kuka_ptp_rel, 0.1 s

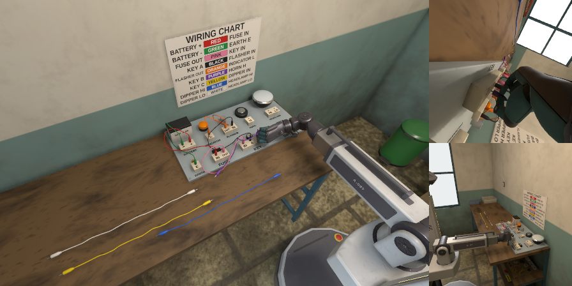R joints -1 89 65 72 -72 -165, 685 204 63, 79 52 -34, -56 82 -5, 0, tips 16 38 105, 19 56 103, 7 33 71, -8 29 64, -17 31 57. Torso joints 463. Base. Camera 90 646 841, 61 -23 -76, -38 -92 -3

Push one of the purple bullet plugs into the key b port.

PTP_REL {A1 -0.01, A2 -0.14, A3 0.4, A4 0.04, A5 0.05, A6 -0.13}
